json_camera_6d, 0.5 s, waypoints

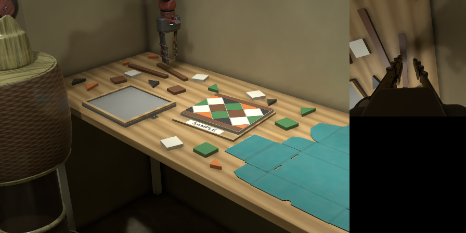R -20 -254 2036, 5 90 43, 86 -25 44, 33. Base. Camera 709, -5 -90 -43
{"arm": {"position": [-0.020, -0.254, 2.036], "rotation": [-0.505, -0.352, 0.789, 0.862, -0.254, 0.438], "gripper": 0.033}, "base": [0.000, 0.000, 0.000]}

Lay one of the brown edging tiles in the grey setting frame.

{"arm": {"position": [-0.007, -0.225, 1.992], "rotation": [-0.505, -0.352, 0.789, 0.862, -0.254, 0.438], "gripper": 0.033}, "base": [0.000, 0.000, 0.000]}
